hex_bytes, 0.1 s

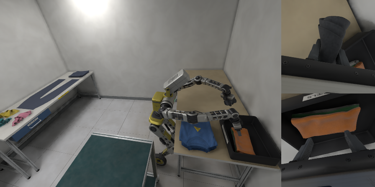R 686 936 748, 40 92 -2, 23 -8 97, 82. L 800 919 1093, 40 91 10, 47 -11 -87, 35. Base. Camera 1913, -7 54 84, 99 13 0

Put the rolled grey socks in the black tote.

80080080080080080040A7B286B7D97CB80787EAFD800800800
